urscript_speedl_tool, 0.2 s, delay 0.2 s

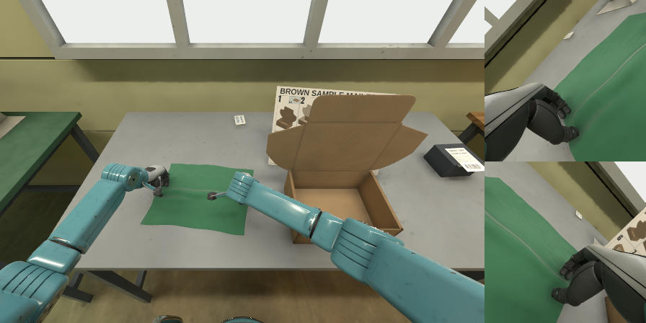R 0 631 404, 0 100 -1, 13 1 99, 28, tips 15 25 124, 21 68 125, 4 69 125. L -288 631 435, 0 100 -1, -12 -1 -99, 28, tips 15 -25 125, 21 -68 125, 4 -68 125. Base. Head 0 48. Camera 1466, 0 74 67, 100 0 0

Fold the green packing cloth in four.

speedl(in_tool([0.000, 0.000, 0.000, 0.00, 0.00, 0.00]), a=5) # right
rq_move(187) # right
set_thumb([-0.001, 0.016, 0.000]) # right
set_index([0.004, -0.013, -0.004]) # right
set_middle([0.000, -0.009, -0.004]) # right
speedl(in_tool([0.000, 0.000, 0.000, 0.00, 0.00, 0.00]), a=5) # left
rq_move(187) # left
set_thumb([-0.002, -0.016, -0.001]) # left
set_index([0.004, 0.012, 0.005]) # left
set_middle([0.000, 0.008, 0.001]) # left
set_base([0.000, 0.000, 0.00])
set_head([0.00, 0.00])
